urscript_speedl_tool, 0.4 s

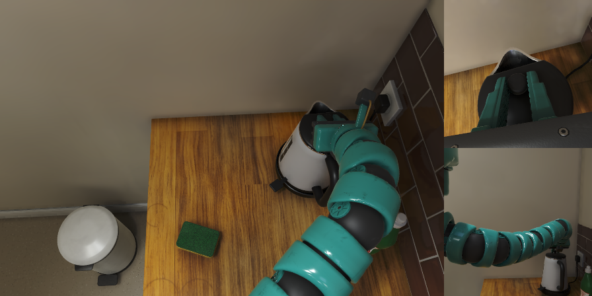R 221 648 385, -1 67 74, 100 0 2, 23. Camera 889, -1 90 44, 100 1 0

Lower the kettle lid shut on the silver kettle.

speedl(in_tool([0.012, 0.003, -0.004, 0.00, 0.00, 0.00]), a=5)
rq_move(172)
